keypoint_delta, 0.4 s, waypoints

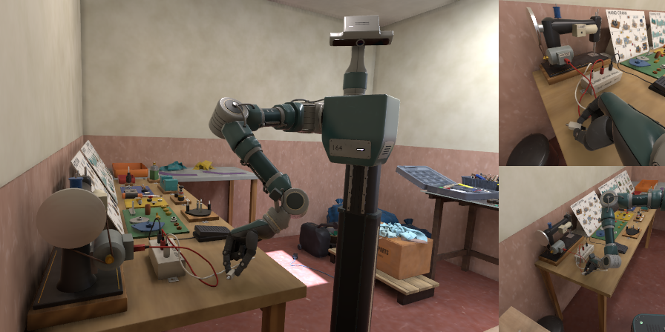R -24 332 700, -25 81 -54, -90 1 43, 2, tips 15 34 124, 16 58 125, 7 45 63, -10 43 56, -22 41 51. Base. Camera 1203, 1 12 99, 100 -4 0

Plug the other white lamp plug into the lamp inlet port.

R501491500495500502503500498t501512496i502488496m500500500r500500500l501499500
